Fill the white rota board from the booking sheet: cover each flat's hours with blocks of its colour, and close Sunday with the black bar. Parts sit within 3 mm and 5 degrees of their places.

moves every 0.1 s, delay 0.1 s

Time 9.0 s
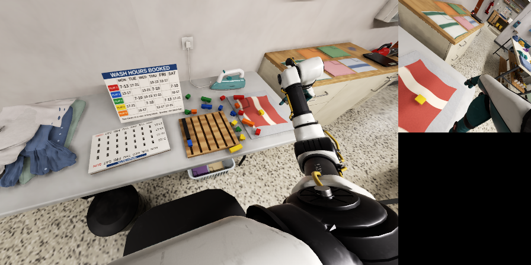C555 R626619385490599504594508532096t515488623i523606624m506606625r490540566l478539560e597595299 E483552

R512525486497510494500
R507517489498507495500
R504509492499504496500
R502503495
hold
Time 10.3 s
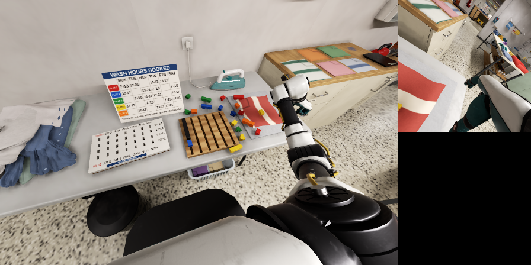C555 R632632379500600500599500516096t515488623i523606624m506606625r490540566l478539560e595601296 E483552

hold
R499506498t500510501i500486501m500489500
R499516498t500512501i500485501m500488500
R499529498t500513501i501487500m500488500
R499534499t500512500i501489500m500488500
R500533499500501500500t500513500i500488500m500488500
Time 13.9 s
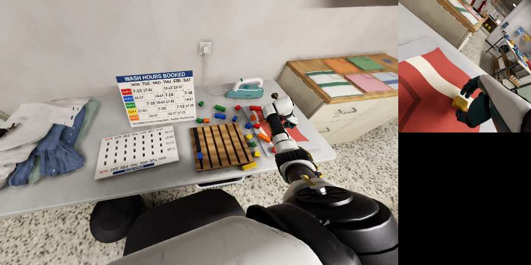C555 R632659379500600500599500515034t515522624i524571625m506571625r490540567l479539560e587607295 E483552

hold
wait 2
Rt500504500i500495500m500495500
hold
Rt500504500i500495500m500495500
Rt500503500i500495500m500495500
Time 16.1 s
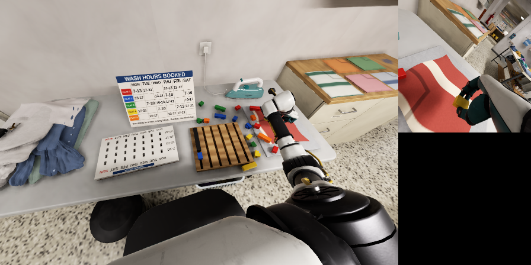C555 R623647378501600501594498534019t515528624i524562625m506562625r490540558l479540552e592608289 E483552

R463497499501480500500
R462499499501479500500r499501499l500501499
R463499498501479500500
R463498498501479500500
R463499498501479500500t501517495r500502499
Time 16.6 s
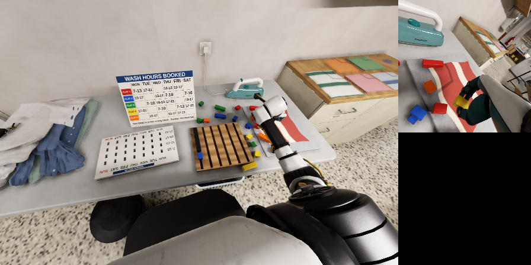C555 R605646378501600503577497564019t515528624i524563625m506562625r490542556l478542551e593613281 E483552

R463499499501479501500
R464499499501480501500
R463499499501480500500
R462499498501479500500
R463498499501479500500
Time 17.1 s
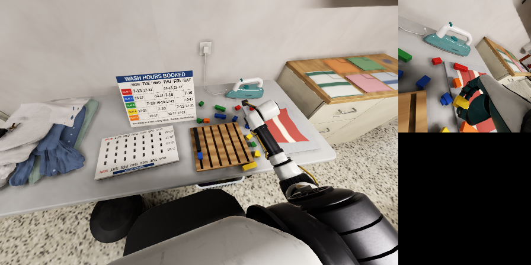C555 R587646377500600505550496587019t515528624i524563625m506562625r490543556l478542551e590617276 E483552

R464499498501479501500
R463499498501479501500
R463499499502479501500
R463499499502480501500
R464499499501480501500
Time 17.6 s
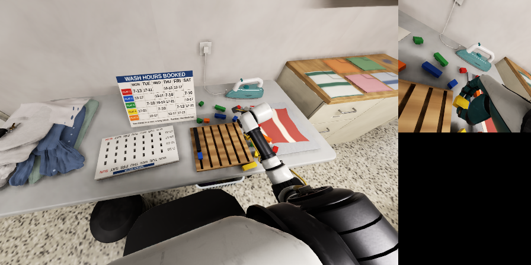C555 R569647377497600506516494599019t515528624i524563625m506562625r490543556l478542551e585621274 E483552

R463499499501479501500
R463499499501479501500
R463498499501479501500
R464499498501480501500
R464499499501480501500
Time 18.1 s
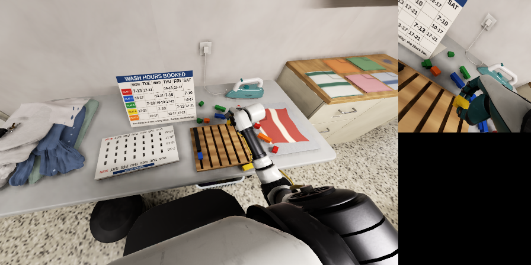C555 R551647377494600506481493598019t515528624i524563625m506562625r490543556l478542551e576625275 E483552

R463499499501479501500
R463498499501479501500
R463499499500479502500
R464499499500480502500
R464499499500480502500
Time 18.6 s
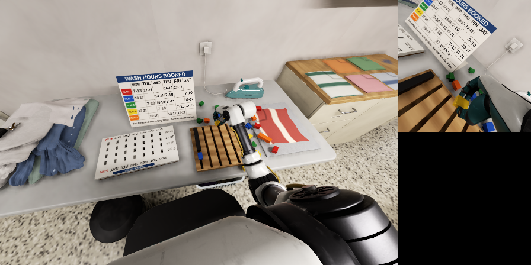C555 R533647376490599504448491585019t515528624i524563625m506562625r490543556l478542551e566626279 E483552

R464499498501480501500
R463498498501479501500
R463498498500479501500
R463498499500479501500
R463499499500479502500
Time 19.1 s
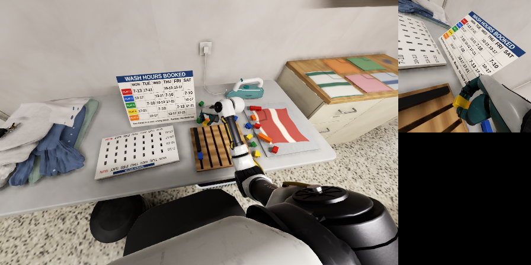C555 R515647376488599501422490561019t515528624i524563625m506562625r490543556l478542551e554625286 E483552

R463499499500480502500
R463499499500480501500
R463498499500479501500
R464498498500479501500
R463498498500479501500
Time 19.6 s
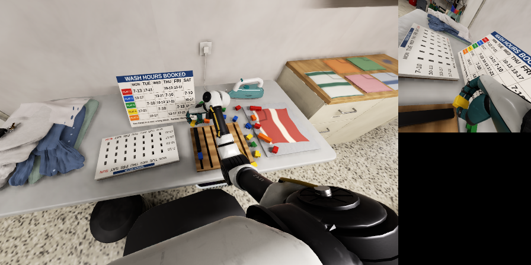C555 R497648375486599496405488530019t515528624i524563625m506562625r490543556l478542551e541619295 E483552

R463499499500480501500
R465498499500481501500
R471498499499484501500
R477498499500487501500
R487498499i498491497m500493497
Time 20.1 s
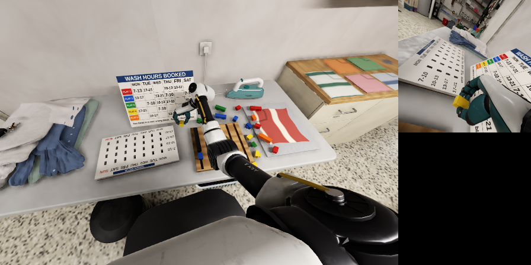C555 R481648375486599490401486499019t515528624i524563625m506562625r490543556l478542551e528609305 E483552

R494498498500497500500
hold
hold
R500499499
B500500505
B500500519
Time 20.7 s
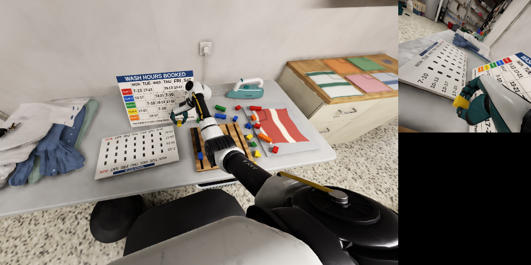C555 R479648375487599490401486494019t515528624i523562625m506562625r490543556l478542551e526605307 E483552

B500500537
B500500550
B500500554
B500500548
B500500534
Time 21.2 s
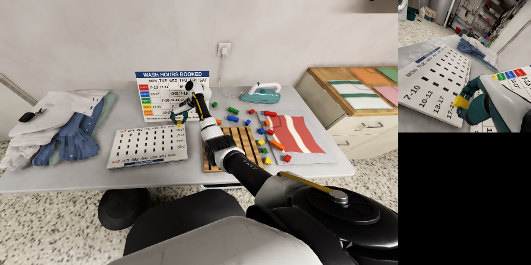C555 R479648375487599490401486495019t515528624i523562625m506562625r490543556l478542551e526605307 E483552

hold
hold
hold
hold
hold
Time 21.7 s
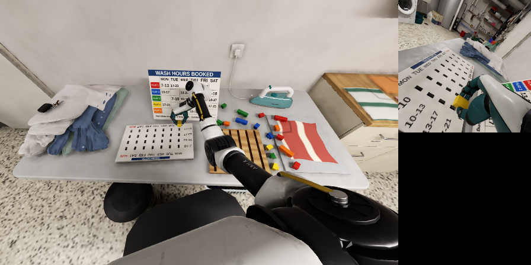C555 R479648375487599490401486495019t515528624i523562625m506562625r490543556l478542551e526605307 E483552

hold
R498499499
R497501499
R496503499501499500500
R496503499
R495503499501499500500
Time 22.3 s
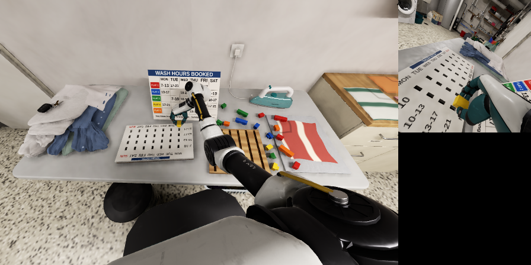C555 R478649375487599490401486494019t515528624i523562625m506562625r490543556l478542551e525605307 E483552

R497503499
R498504499
R499504499
R499504499
R499504499
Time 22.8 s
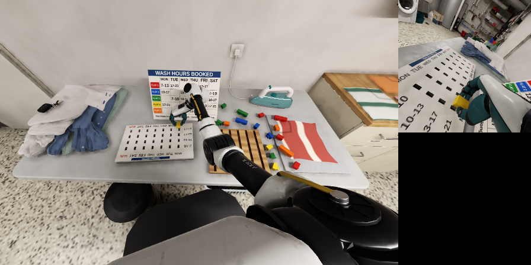C555 R477652375487599490401486493019t515528624i523562625m506562625r490543556l478542551e525604307 E483552

R499504499
R500505498
R500504498
R500505498
R499504499
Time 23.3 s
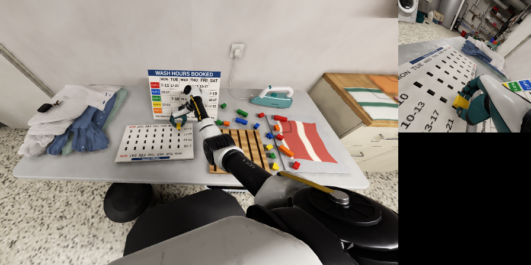C555 R477655375487599490401486493019t515528624i523562625m506562625r490543556l478542551e525604307 E483552

R499503499
R500502500
R501501501502500498500
R502500501504500496500
R499500499506501492500
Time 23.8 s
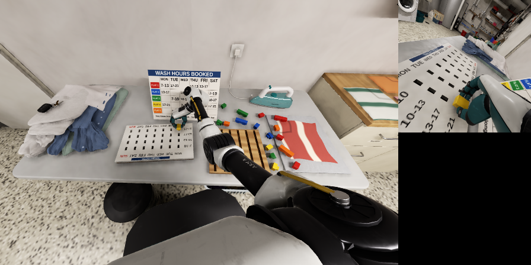C555 R477657375487599491401486493019t515528624i523562625m506562625r490543556l478542551e525604308 E483552

R497501497507501490500
R497502497506500491500
R497504497503500495500
R498504498
R499505498501500499500
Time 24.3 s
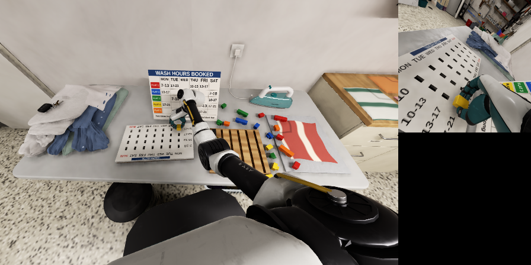C555 R477658375499600500400499493019t515529624i523562625m506563625r490543556l478542551e520606304 E483552

hold
R499500499
hold
Rt500517495i499492498
hold
Rt500509498i499496499m500496499
Rt500501500i500499500m500499500
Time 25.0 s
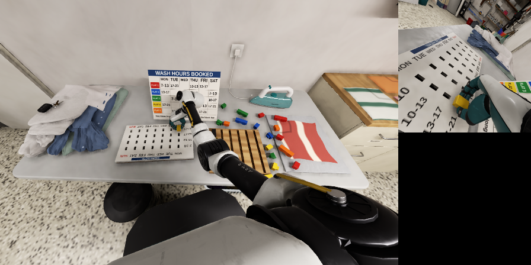C555 R476660375500600500400500493019t515529624i524563625m506562625r490543556l478542551e520606303 E483552

R499498499t500498500i500502500m500502500
Rt500496500i500504500m500504500
R500492499t500494500i500508500m500509500r500499502l500499501
R501482499r500498504l500499504
R510474499500502500500t500498500m500504500r500497505l500499503
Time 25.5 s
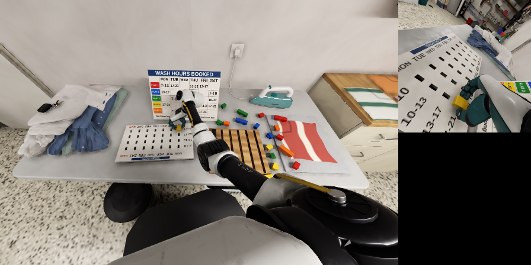C555 R476658375500600501400500493031t515523624i524569626m506569626r490542557l478541551e520606303 E483552

R528473500500506500500r500499506l501499505
R546478501499509500500l500500503
R556487503499511500500r500500504l500500503
R558495503499511500500l500500502
R559499503500512500500r500500502
